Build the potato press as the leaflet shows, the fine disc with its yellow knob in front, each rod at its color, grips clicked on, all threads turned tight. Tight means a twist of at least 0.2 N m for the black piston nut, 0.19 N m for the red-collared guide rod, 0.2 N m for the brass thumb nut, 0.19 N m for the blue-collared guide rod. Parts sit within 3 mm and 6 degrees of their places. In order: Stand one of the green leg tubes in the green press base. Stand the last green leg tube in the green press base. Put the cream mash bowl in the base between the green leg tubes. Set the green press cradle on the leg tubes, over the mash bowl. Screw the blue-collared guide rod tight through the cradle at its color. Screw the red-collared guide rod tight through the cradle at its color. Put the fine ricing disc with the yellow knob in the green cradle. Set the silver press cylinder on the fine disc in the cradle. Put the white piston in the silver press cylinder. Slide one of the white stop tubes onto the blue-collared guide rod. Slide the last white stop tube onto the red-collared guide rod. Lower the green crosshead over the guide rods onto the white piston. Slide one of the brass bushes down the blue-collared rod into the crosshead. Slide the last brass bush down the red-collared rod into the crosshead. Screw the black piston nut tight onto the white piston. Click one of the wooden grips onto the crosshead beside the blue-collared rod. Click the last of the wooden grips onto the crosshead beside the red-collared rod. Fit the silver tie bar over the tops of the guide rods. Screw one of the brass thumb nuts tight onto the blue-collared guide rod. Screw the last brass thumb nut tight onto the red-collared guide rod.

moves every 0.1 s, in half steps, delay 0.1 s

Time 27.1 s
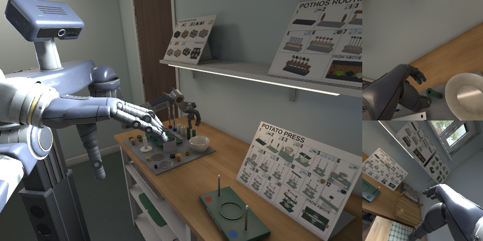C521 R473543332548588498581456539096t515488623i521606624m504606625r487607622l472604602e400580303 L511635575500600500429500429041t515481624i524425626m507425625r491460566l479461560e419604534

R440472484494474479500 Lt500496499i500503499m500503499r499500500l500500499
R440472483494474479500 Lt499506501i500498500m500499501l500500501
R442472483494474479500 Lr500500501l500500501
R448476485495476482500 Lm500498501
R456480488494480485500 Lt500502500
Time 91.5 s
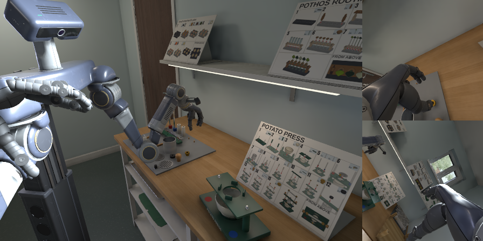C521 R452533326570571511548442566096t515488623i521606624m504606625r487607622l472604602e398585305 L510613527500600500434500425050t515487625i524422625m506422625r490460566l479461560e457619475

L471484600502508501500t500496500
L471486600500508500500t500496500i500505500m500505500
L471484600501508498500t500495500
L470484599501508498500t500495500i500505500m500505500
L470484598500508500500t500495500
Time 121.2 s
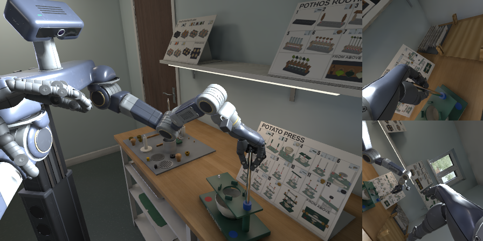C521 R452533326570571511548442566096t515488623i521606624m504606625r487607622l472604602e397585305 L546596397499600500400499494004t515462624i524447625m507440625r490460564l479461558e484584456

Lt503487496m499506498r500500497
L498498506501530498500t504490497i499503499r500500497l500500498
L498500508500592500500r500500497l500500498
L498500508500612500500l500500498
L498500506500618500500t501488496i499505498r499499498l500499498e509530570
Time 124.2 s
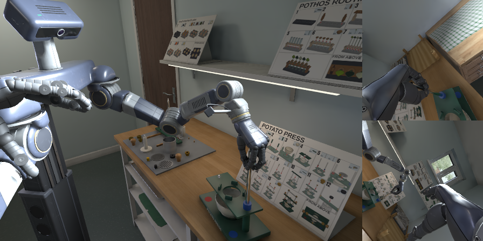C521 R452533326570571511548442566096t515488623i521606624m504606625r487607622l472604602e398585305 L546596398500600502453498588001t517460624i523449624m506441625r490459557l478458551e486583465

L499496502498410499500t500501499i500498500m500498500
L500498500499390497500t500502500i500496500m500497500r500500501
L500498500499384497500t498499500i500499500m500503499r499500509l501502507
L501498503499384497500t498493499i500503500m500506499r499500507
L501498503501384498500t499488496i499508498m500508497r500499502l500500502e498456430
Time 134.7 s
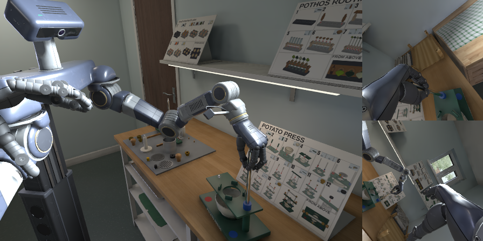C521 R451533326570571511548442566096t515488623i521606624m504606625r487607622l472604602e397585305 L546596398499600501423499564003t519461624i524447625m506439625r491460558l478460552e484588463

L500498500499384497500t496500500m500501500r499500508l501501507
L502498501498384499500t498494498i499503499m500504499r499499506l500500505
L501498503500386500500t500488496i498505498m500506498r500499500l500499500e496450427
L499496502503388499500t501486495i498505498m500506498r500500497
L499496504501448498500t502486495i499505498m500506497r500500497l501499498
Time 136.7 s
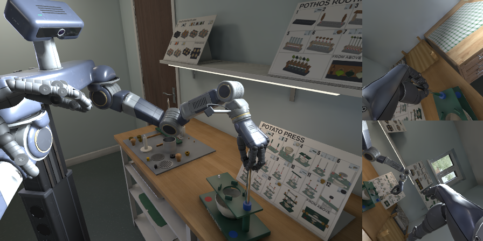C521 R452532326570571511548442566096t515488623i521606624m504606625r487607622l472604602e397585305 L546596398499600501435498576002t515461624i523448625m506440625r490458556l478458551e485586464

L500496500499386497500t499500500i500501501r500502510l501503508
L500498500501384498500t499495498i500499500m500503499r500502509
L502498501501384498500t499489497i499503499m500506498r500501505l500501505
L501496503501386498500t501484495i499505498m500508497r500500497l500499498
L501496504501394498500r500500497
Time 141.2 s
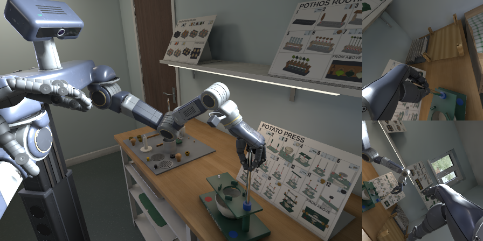C521 R452532327570571511548442566096t515488623i521606624m504606625r487607622l472604602e398585305 L546597398499600501415499552000t521458624i524446625m505443625r491459558l479461553e484587462

L497498501498608499500t496488496i498506498m500504498
L498496499496536499500t499495498i499503499m500502499r500499500l500500501
L498496499497448497500t500501500i500499500m501500500r501501501
L498496499499400497500t501501500i500497500m500498500
L498496499499386497500t495500499i500499500m501498500r500501505l501501504
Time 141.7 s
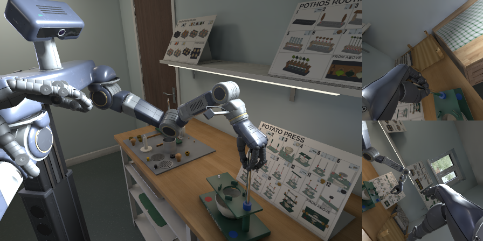C521 R452533326570571511548442566096t515488623i521606624m504606625r487607622l472604602e397585305 L546597398499600501423499564003t521461625i524445625m505441625r491459558l478460552e484587464

L498498499501384498500t494497499i499502500m501501500r499501508l500501507
L500498500501384498500t496492497i499505499m501504499r499500506l500500505
L501498503501386498500t500486495i498507497m500507497r500499500l500499500e496452427
L501496503501388498500t503483494m500508496r500500497
L499496504501448498500i499504498r500500497l501499498
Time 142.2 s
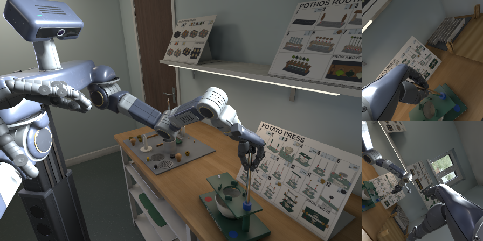C521 R452533326570571511548442566096t515488623i521606624m504606625r487607622l472604602e397585305 L547597397499600500408499461002t515461624i523448624m506440625r490459562l479460557e482578446

L498498506500540500500t505484494i499503499r500500497l501499498
L498500508498596499500t504488496m499508497l501499498
L498500508498614499500t503486495m499508497r500500497l500500498
L498500506500618500500i499506498r500499497l500500498e507528570
L499500504500618500500t499487495l500500498
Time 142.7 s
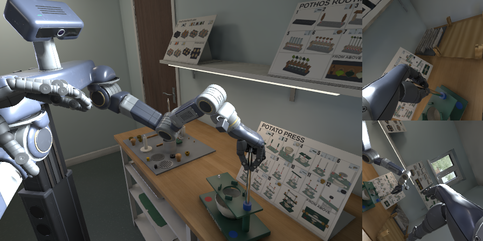C521 R452532327570571511548442566096t515488623i521606624m504606625r487607622l472604602e398585305 L546597398499600501406499534000t522458624i524445625m505443624r490459558l479459554e484587461

L497500503498618499500t497488495i498508497m500504498r500499498l500499498
L497498501496616501500
L497498501496592499500
L496496501496546499500t495489496i498508497r499499499l500500499
hold
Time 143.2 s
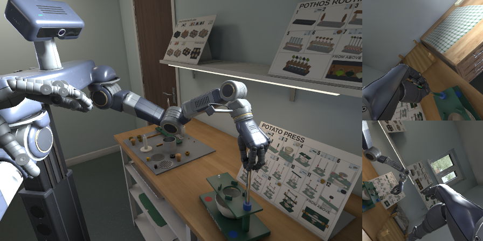C521 R452533326570571511548442566096t515488623i521606624m504606625r487607622l472604602e398585305 L547597398500600501463499593000t523458624i524445625m505444624r490458557l478458552e486583465

L496496499498502499500
hold
L497498501
L497498501500478500500t497493498i499503499m500502499
L497498501500434500500t500499500i500501500m500501500
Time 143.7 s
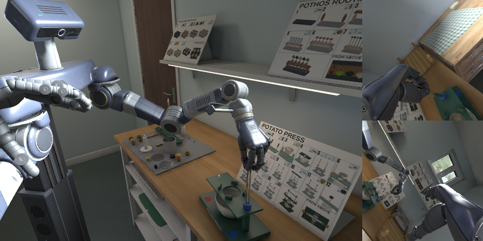C521 R452532326570571511548442566096t515488623i521606624m504606625r487607622l472604602e397585305 L546597398500600501459500591000t521459624i524447625m505443624r490458556l478458551e486583465

L497498501500400500500t500501500i500498500m500499500
L498498499500386500500t501502500i500497500m500498500
L500498500500384500500t494499499i500502500m501500500r500502510l501503509
L499496502500384500500t494491497i499505499m501504499r500502509l501502508
L499496502501384498500t496484494i498508497m501507497r500501504l501501503e497458432
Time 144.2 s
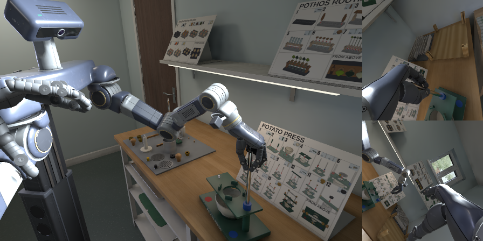C521 R452533326570571511548442566096t515488623i521606624m504606625r487607622l472604602e397585305 L546596397499600500401499512002t518460624i524447625m506440625r490460563l479461558e483586457

L501496504503386499500t500481493i498508497m500510496r500500497l501500497
L500496506503416499500i499506498r500500497l501500497
L498498508501500498500t502485494i500502499m499509496r500500497l501499498
L498500508500578500500t502487495i499500500r500499497l500499498
L497502510500610500500i499502499l500500498
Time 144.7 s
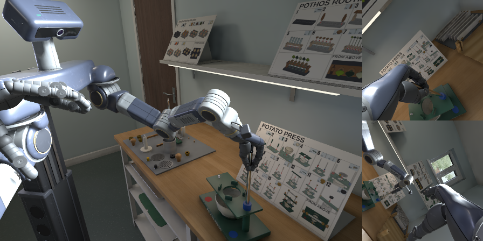C521 R452533326570571511548442566096t515488623i521606624m504606625r487607622l472604602e398585305 L546596397499600501402499483000t519458624i523449624m506440625r490459560l479460554e483582452

L498500508500616500500t500486495i499505498m500509496r500499497l500500498e507536574
L498500506500618500500t499484494i498508497l500499498e509518564
L499500504498618499500t498484493i498508497m500509496r500499498
L499500504497616501500r500499499
L499500504498598499500t499488495i499506498m500506497
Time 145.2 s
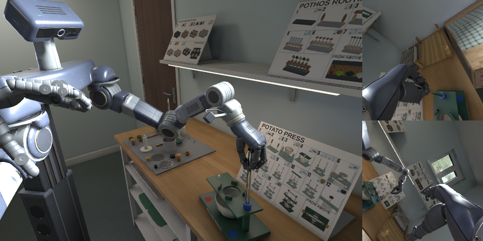C521 R452532326570571511548442566096t515488623i521606624m504606625r487607622l472604602e398585305 L546597398499600502440498580000t521458624i524447625m506442625r490458556l478459551e485585465

L499498502496520499500t500496499i499502499m500502499
L500498500498436499500t500501500i500499500m500499500r500501500
L498498499498394499500t500502500i500497500m500497500
L498496499499384497500t493501500i500502500m501499500r500502510l501502508
L500498500501384498500t494495498i499502499m501503499r500501509
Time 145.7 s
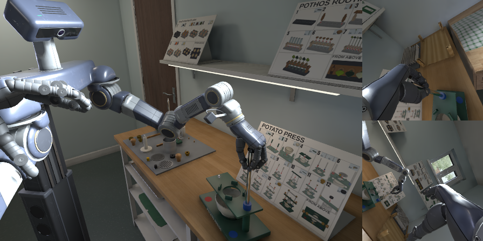C521 R451532326570571511548442566096t515488623i521606624m504606625r487607622l472604602e397585305 L546597398499600500409499541003t520460624i524446625m506439625r490460559l479460553e484587462

L502496501500384500500t497487496i498506498m500507498r500500505l500501504e498462436
L501496503500386500500t501480492i498507497m499510496r500500497l500500498
L501496504501394498500t503480492i499505498r500500497
L500498506501466498500t503482493m500509496r500500497l501499497
L498500508501554498500t502485495i499503499m500508497r500500497
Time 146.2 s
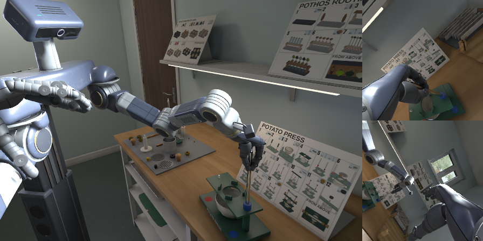C521 R452533325570571511548442566096t515488623i521606624m504606625r487607622l472604602e398585305 L547596397499600500409500459000t518458624i523450624m506440625r490460561l479461555e482578446

L497502510500602500500t501488496i499502499m500507497l501499498
L498502508500616500500t500486495i499504499m500508497r500499497l500500498e508542578
L500502506500618500500t500485493i498506497m500508496l500500498
L500502506500618500500t499483493i498507497
L499502504497618501500r499499498l500499499
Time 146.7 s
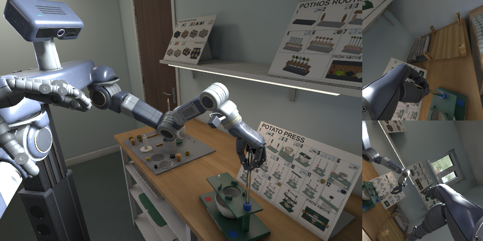C521 R451532326570571511548442566096t515488623i521606624m504606625r487607622l472604602e398585305 L546597398500600502418499558000t520458624i524448625m506441625r490459558l479460552e485587464

L501500504496614501500t499484494
L499500502496554499500t500492498i499503499m500504499r500499500
L500498500499464497500t500501500i500499500m500500501r501501501l500501501
L498498499499408497500t500502500i500498500m500498500
L498500499499388497500t500503499i500497500m500497499
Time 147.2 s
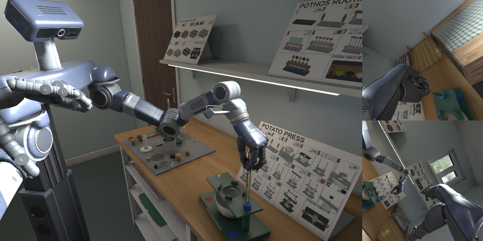C521 R452533326570571511548442566096t515488623i521606624m504606625r487607622l472604602e398585305 L546596398499600501426499567002t521460624i524447624m506439626r491459558l478460552e485587465

L500498500498384499500t495497499i500499500m500503499r499500508l501501507
L502498501498384499500t496490497i499504499m500507498r499500506l501501505
L501496503501384498500t497483494i498508498m500510497r499499502l500499502e496454427
L501496503503386499500t500480492i498508497r500500497l500500497
L501498504501432498500t501483494i499505499r500500497l501500498
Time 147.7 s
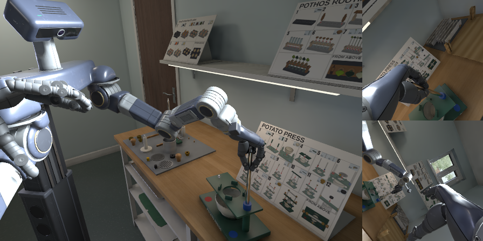C521 R452533326570571511548442566096t515488623i521606624m504606625r487607622l472604602e397585305 L547597397499600500407499464001t516460624i523449624m506440625r490459562l479460556e483578448

L498500506501522498500t502481493i499504498m499509496r500500497l501499498
L498502508500588500500t503481492m499511495r500499497l501499498
L497502510498612499500e509548581
L499502508498618499500t501482493i498505498m500509496r500499497l500500498
L501500504500618500500t498484493i498507497
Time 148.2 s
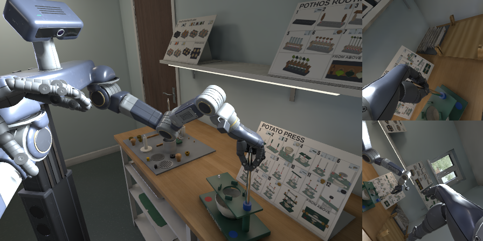C521 R451532327570571511548442566096t515488623i521606624m504606625r487607622l472604602e398585305 L546597398500600501405499530000t521457624i524447624m505442625r490459558l479460553e484586461

L499500502500618500500
L499500502497616501500i498509497r500499499l500499499
L499500502496586499500t498489496i498506498m500505498
L498498499496502499500t500497499i499501499m500501499r499500500l500500501e494510487
L498498499498424499500t500501500i500498500m500498500r500501500l500501501
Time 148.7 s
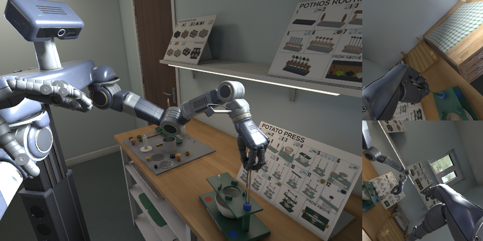C521 R452533326570571511548442566096t515488623i521606624m504606625r487607622l472604602e398585305 L546597398499600502447498585000t520459624i524448625m505442625r490458556l478459552e485585465

L498498499499392497500t500501500i500497500m500497500
L500498500499386497500t494501500i500502501m501499501r500502509l501502507
L502496501499384497500t494501500i500503501m501499501
L501496503501384498500i500504500
L501496503501386498500t498494498i499500499m500502499r500499502
